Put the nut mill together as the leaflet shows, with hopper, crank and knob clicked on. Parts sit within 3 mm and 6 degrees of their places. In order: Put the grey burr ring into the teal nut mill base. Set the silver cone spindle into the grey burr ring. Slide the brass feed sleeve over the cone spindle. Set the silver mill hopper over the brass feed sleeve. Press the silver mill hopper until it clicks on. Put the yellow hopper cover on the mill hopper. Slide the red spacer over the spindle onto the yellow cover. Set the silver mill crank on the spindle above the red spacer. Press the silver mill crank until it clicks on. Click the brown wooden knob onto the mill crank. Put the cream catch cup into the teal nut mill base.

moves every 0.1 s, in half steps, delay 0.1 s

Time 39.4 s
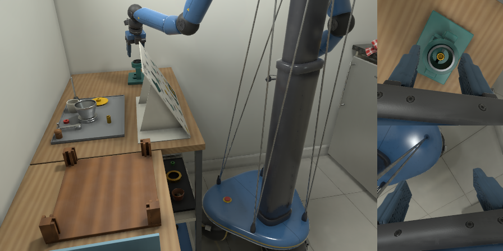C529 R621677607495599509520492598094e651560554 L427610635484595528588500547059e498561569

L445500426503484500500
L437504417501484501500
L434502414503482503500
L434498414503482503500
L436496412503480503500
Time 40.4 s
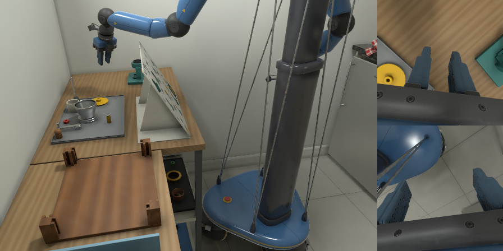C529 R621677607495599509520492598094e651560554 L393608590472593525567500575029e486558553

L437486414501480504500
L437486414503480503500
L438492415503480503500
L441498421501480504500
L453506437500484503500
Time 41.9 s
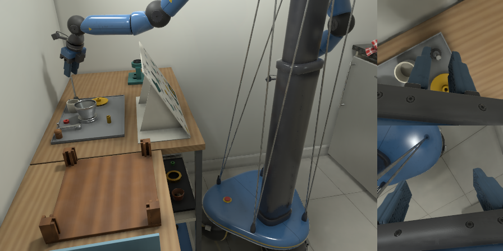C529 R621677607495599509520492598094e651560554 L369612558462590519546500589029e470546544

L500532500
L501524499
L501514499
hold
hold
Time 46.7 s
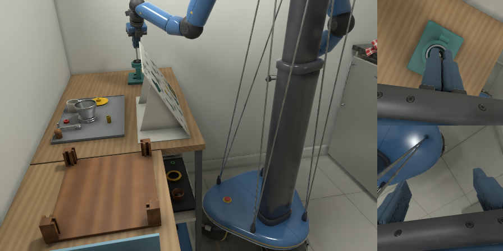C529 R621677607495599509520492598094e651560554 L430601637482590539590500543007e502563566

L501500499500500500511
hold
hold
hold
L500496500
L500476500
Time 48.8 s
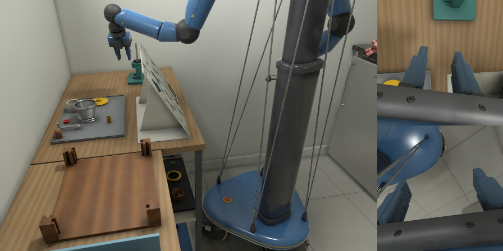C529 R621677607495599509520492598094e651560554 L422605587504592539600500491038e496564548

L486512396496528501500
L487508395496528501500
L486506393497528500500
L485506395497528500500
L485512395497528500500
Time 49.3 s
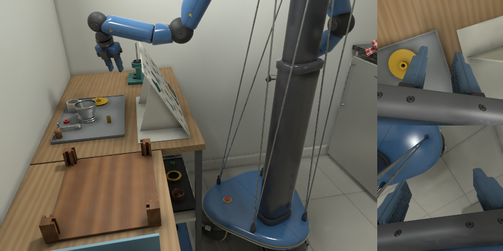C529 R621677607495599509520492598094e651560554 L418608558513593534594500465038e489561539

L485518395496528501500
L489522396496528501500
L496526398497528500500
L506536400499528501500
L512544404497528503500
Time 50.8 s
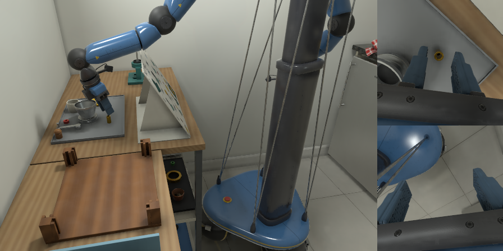C529 R621677607495599509520492598094e651560554 L418632509524595519565500424038e475548522

L500534500
L500526500501500501500
L500514500
L500504500
hold
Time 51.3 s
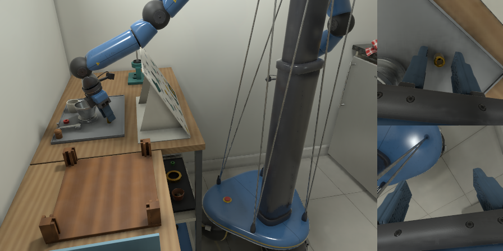C529 R620677607495599509520492598094e651560554 L418639509523595520565500424038e471544520

L500498500500500500462
hold
L500500500
hold
hold
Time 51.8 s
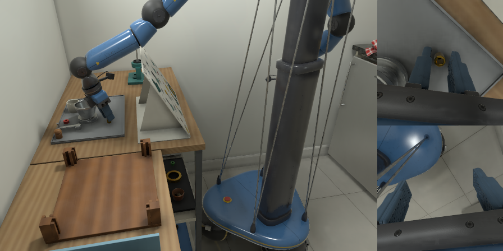C529 R621677607495599509520492598094e651560554 L418639509523595520565500424016e470543520

hold
hold
hold
L500476500
L498452504501498499500
L498442521502498496500
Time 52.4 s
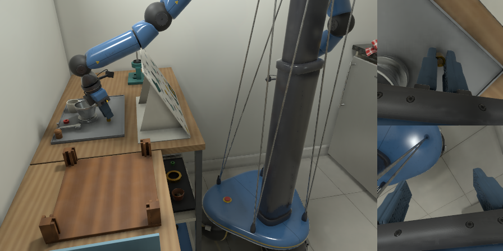C529 R620677607495599509520492598094e651560554 L418634510523595521565500424015e475548521

L494440541502498496500
L489442565502496496500
L485446587503494494500
L487454601503494497500
L491462606501494499500
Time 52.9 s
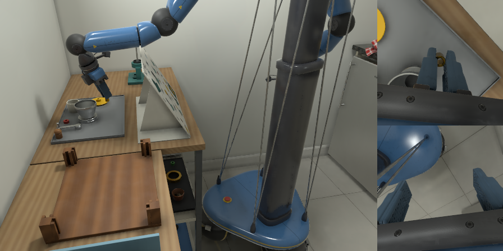C529 R621677607495599509520492598094e651560554 L415618532526594523569499427015e478553531

L498468608501494499500
L503470606501494501500
L505472606501494501500
L508474607500492500500
L510476608501492501500
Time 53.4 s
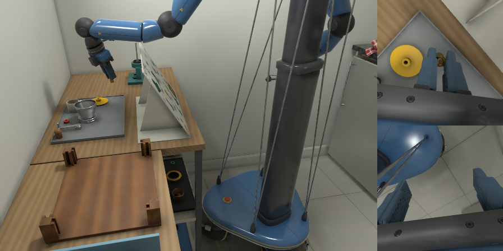C529 R621677607495599509520492598094e651560554 L416611558524594524573499431015e482556543

L512476608501494501500
L512474608500494500500
L514470607500492500500
L515468605500492503500
L517468604500494503500
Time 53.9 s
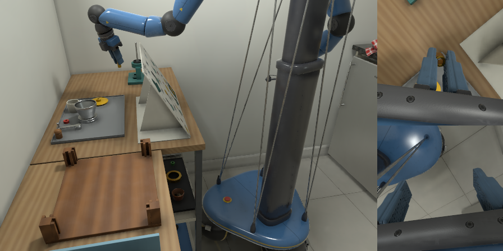C529 R621677607495599509520492598094e651560554 L419604588521595525577500436015e484557554

L518464603500494500500
L520462601500494500500
L521462600500494500500
L521462600500496500500
L521460597500496500500
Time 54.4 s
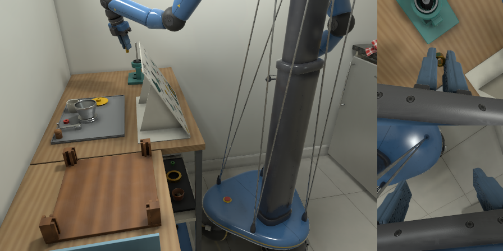C529 R621677607495599509520492598094e651560554 L425594616519595525580500440015e484554566

L522462591500494500500
L517470574
L512478554501498501500
L507488529
L501494507500498500500
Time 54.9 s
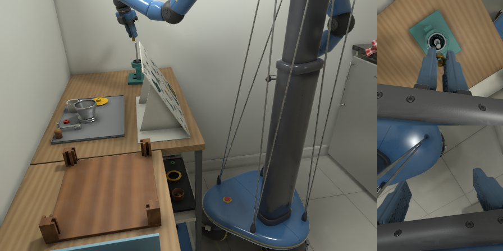C529 R621677607495599509520492598094e651560554 L429587634518595526582500443015e483549575

hold
hold
L505504506
L511508515
L509514513
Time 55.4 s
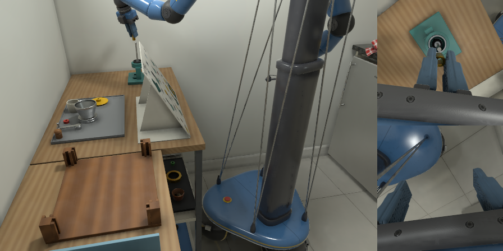C529 R621677607495599509520492598094e651560554 L430587635518595526582500443015e484549576

L505518506
L501526501
L500532500
L499548499
L500564500
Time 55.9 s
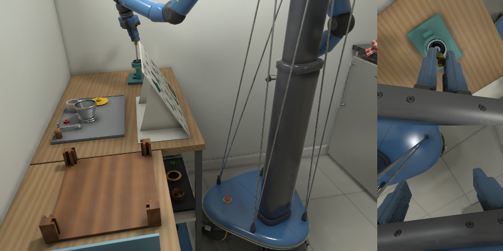C529 R621677607495599509520492598094e651560554 L431596636518595525582500443015e485550576

L500572500
L500572500
L500558500
L501538499
L500518500
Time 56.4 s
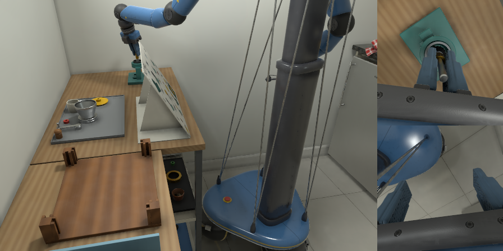C529 R621677607495599509520492598094e651560554 L431613636518595525582500443015e485551575

hold
hold
hold
L500500500500500500512
hold
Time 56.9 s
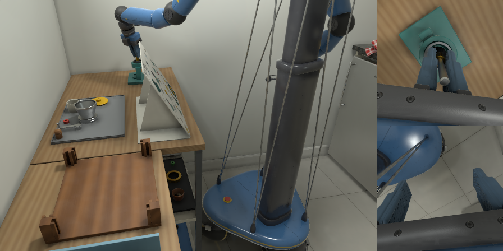C529 R621677607495599509520492598094e651560554 L431614636518595526582500443015e485551575

hold
hold
L501496499
L501480499
L500462500
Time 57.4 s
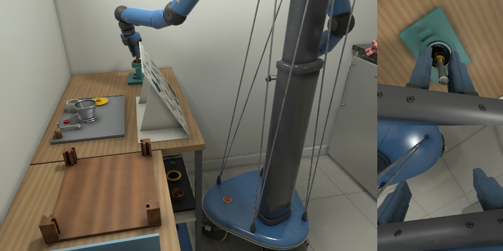C529 R621677607495599509520492598094e651560554 L431612636518595526583500443027e486551575

L500442500
L500426500
L500422500
L500426500
L500440500
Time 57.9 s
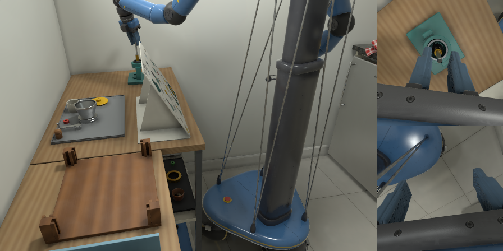C529 R621677607495599509520492598094e651560554 L431593636517595526583500444027e485550576

L500456500501508501540
L500476500507540510540
L500492500513574520540
L500500500516588523540
L500502500516592523540
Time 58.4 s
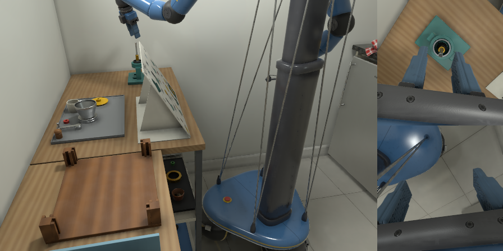C529 R621677607495599509520492598094e651560554 L431587636518595525539517410060e484550576

L500500500517592525540
L500500500517592525527
L500500500517592525500
L497500497516586523500
L490504480508558514500
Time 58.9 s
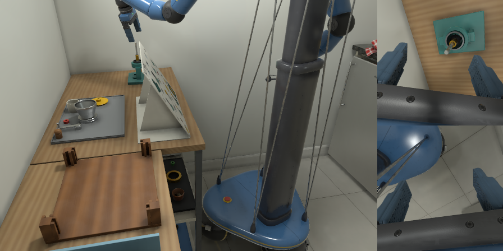C529 R621677607495599509520492598094e651560554 L431587636518595526462531413094e484549576

L478512458498530504500
L465520435493520498500
L457526420492522500500
L454530412492524500500
L459532408489526500500
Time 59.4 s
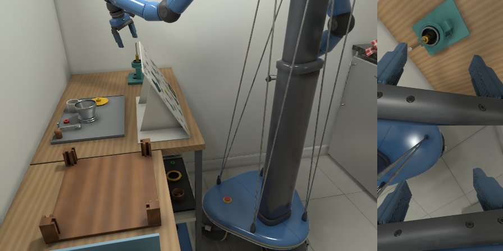C529 R621677607495599509520492598094e651560554 L421593618522596516440526424094e478547571

L463534404489528500500
L469532401489528500500
L472530398487528501500
L475530398487528501500
L476528397489528502500
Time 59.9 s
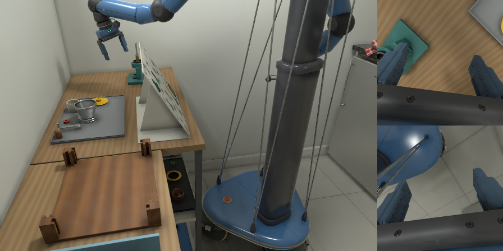C529 R621677607495599509520492598094e651560554 L412602591525597499422519440094e473546564

L475526396487530504500
L477526396487530504500
L477524396487530504500
L477524396487530504500
L477526396487530504500
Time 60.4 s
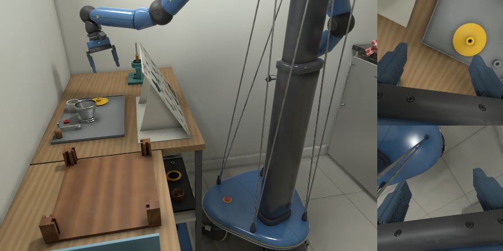C529 R621677607495599509520492598094e651560554 L406610562519597482408512463094e472547555

L477526396488530505500
L476524397488530505500
L473524397490530507500
L475526398490530507500
L477524401490528507500
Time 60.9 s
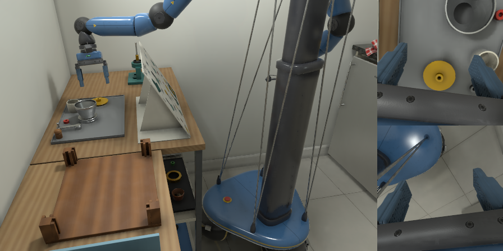C529 R621677607495599509520492598094e651560554 L399617533508595469401505490094e473550546

L477522407491526508500
L480516426493522507500
L487512447494516505500
L493506474496510504500
hold
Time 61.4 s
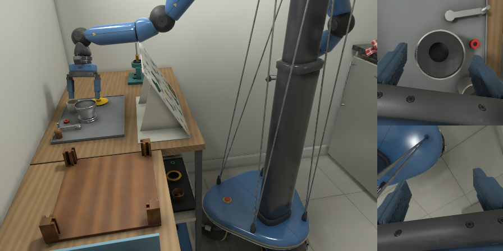C529 R621677607495599509520492598094e651560554 L395621515497593463400500508094e475551540

L499500501
hold
L500498500
hold
L500502500
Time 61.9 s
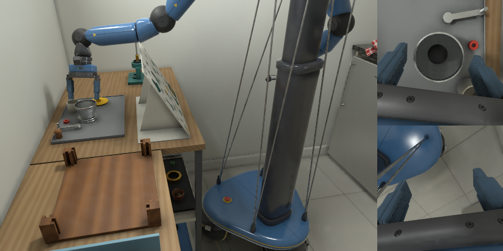C529 R621677607495599509520492598094e651560554 L395621515497593462400500508094e475551540

L500520500
L499536501
L499538501
L499528501
L501516501
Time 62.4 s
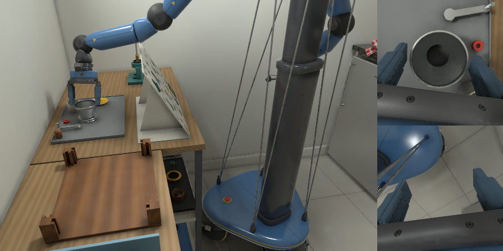C529 R621677607495599509520492598094e651560554 L394629515497593462400500508094e472548540

hold
hold
L500498500500500500460
L500500500500500500460
L499500499500500500460
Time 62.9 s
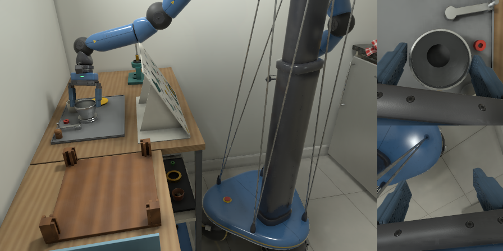C529 R621677607495599509520492598094e651560554 L394629516497593462400500508087e471548540

L500500500
L500500500500500500490
L500500500500500500490
L500498500500500500490
hold
hold
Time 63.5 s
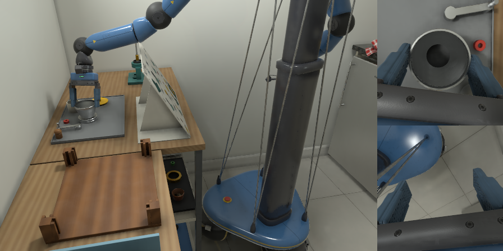C529 R621677607495599509520492598094e651560554 L394629516497593462400500508085e471548540

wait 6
L500498500
hold
hold
L500474500500502500500
L500450503501504499500
L503440519501514499500
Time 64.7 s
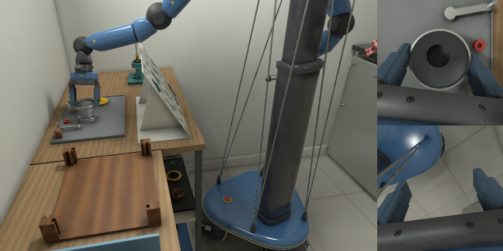C529 R620677607495599509520492598094e651560554 L394626516497593463400500509085e474550540

L505438538501526499500
L509440563500534497500
L511444583500538497500
L516452591500538500500
L520456593500538500500
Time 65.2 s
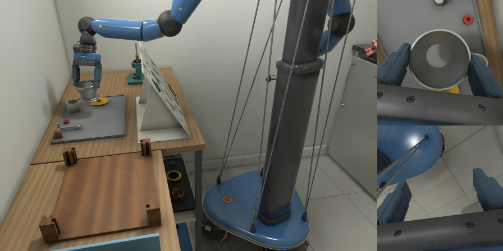C529 R621677607495599509520492598094e651560554 L396610531488593466407501537085e484558546

L523458593500538500500
L524458592500538500500
L529460590500538500500
L530460592500538500500
L529460593500538500500
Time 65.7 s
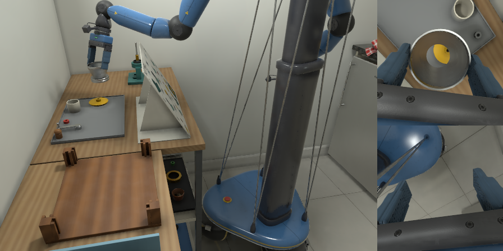C529 R621677607495599509520492598094e651560554 L403598557476593472426501568085e493562553

L527460595500540500500
L527460595501540501500
L529460596501538501500
L529460596500538500500
L529460596500538500500
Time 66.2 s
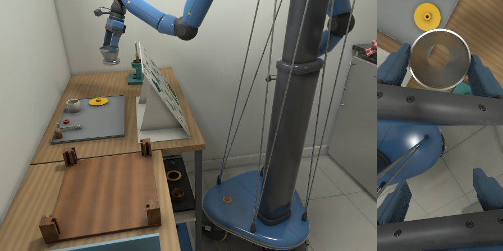C529 R621677607495599509520492598094e651560554 L411587583466593483457501590085e497563561

L527460595501538501500
L530462595503538500500
L530464595501538499500
L530466592500538500500
L530470592500538500500
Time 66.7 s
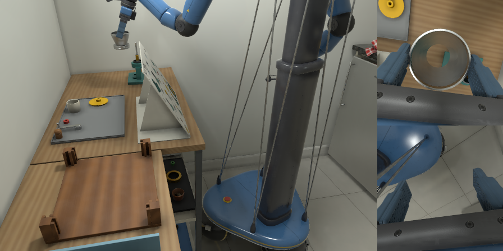C529 R621677607495599509520492598094e651560554 L420576612462593498496500600085e497560570

L532478590501538501500
L532492585501538501500
L531504575500536500500
L523512558501528499500
L517518539501520499500
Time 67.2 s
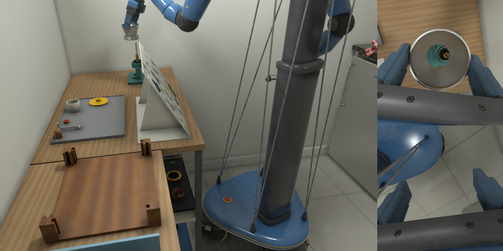C529 R621677607495599509520492598094e651560554 L427575632463593510527500596085e499558577

L509512519500512500500
hold
hold
hold
hold
